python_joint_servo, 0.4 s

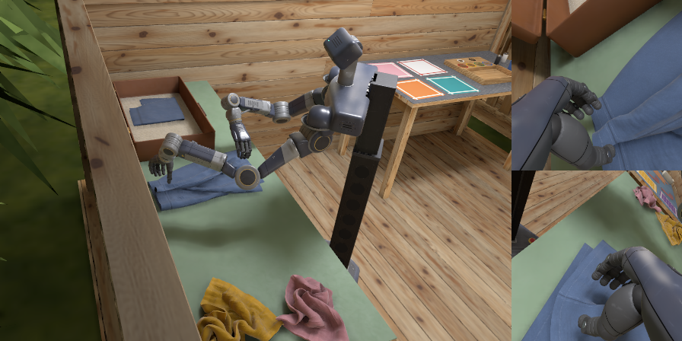R joints 4 56 -49 69 84 -105 -81, 414 38 74, -5 5 -100, -74 67 7, 52, tips 15 13 124, 21 80 126, 4 80 125, -13 81 122, -27 83 109. L joints 40 66 -42 47 63 -80 -48, 640 355 80, -4 5 -100, -78 62 6, 52, tips 15 -13 124, 21 -80 125, 4 -80 125, -13 -80 122, -28 -83 109. Torso joints 526. Base. Camera -79 1647 1165, 21 -79 -58, -95 -31 9
right.servo_j([0.075, 0.982, -0.864, 1.205, 1.469, -1.838, -1.420])
right.gripper.move(0.052)
right.move_thumb(0.015, 0.013, 0.124)
right.move_index(0.021, 0.080, 0.126)
right.move_middle(0.004, 0.080, 0.125)
right.move_ring(-0.013, 0.081, 0.122)
right.move_little(-0.027, 0.083, 0.109)
left.servo_j([0.690, 1.159, -0.732, 0.826, 1.098, -1.391, -0.831])
left.gripper.move(0.052)
left.move_thumb(0.015, -0.013, 0.124)
left.move_index(0.021, -0.080, 0.125)
left.move_middle(0.004, -0.080, 0.125)
left.move_ring(-0.013, -0.080, 0.122)
left.move_little(-0.028, -0.083, 0.109)
torso.move(0.526)
base.move(0.000, 0.000, 0.000)

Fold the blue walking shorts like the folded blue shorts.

right.servo_j([0.073, 1.020, -0.939, 1.230, 1.477, -1.812, -1.393])
right.move_thumb(0.015, 0.013, 0.125)
right.move_index(0.022, 0.081, 0.126)
right.move_middle(0.003, 0.080, 0.125)
right.move_ring(-0.012, 0.081, 0.121)
left.servo_j([0.720, 1.140, -0.701, 0.858, 1.133, -1.395, -0.849])
left.move_index(0.021, -0.081, 0.125)
left.move_ring(-0.013, -0.081, 0.122)
